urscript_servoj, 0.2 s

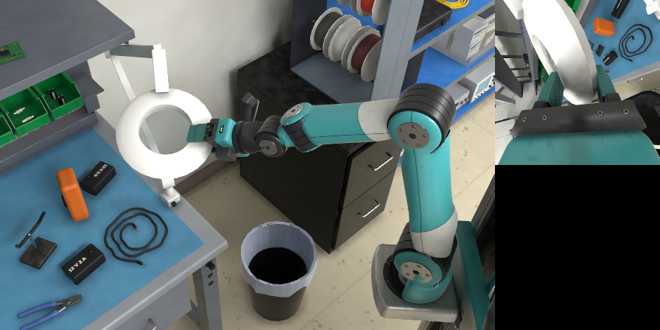R joints 25 8 120 -5 -14 60, 714 -295 1387, 86 -30 -41, -49 -30 -82, 54. Torso joints 887. Camera 541 560 2274, 6 -66 -75, -100 -8 -1
servoj([0.4282, 0.1426, 2.1013, -0.0934, -0.2494, 1.0523])
rq_move(109)
set_torso([0.887])

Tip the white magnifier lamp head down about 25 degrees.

servoj([0.4140, 0.1612, 2.0842, -0.0531, -0.2292, 1.0544])
rq_move(136)
